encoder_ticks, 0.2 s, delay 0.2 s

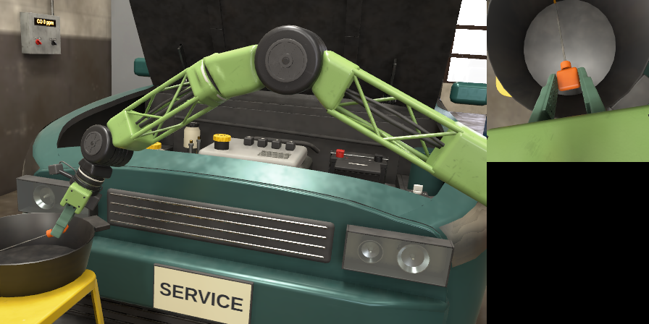R joints -4 60 64 21 31 141, 1188 134 746, 43 22 -88, 46 -89 0, 35. Torso joints 492. Base. Camera 434 905 1193, 35 -90 -24, -92 -38 6
1997,2730,2777,2291,2398,3655,35,492,0,0,2048

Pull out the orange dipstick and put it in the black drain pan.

1989,2777,2714,2168,2506,3763,34,492,0,0,2048
